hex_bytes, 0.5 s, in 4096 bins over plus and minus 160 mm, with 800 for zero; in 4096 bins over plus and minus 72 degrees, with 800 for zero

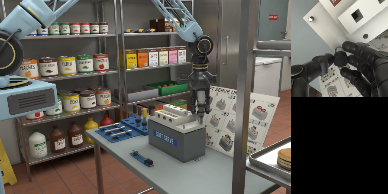R 227 322 1060, 3 100 5, 13 -5 99, 25, tips 0 -23 175, 30 13 175, 0 26 178, -30 13 175. Base. Camera 527, -1 23 97, 100 3 0

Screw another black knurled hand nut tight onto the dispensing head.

8038047FE82C7B0DC4EF08008067FE80080D7FF8008008008008008007FE800801
